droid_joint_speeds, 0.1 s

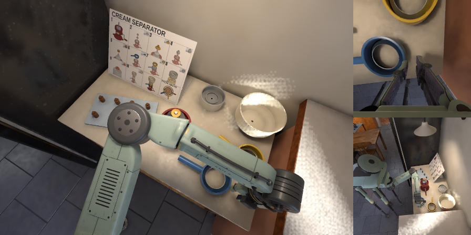R joints -29 107 87 111 -107 -87 98, 625 -217 78, 0 0 -100, -1 -100 0, 19. Torso joints 570. Base. Camera 473 -26 690, 38 23 -90, 58 -81 4

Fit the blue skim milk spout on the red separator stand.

[-0.07, 0.06, -0.16, -0.03, -0.11, -0.13, 0.05, 0.84, -0.001, 0.000, 0.000, 0.00]
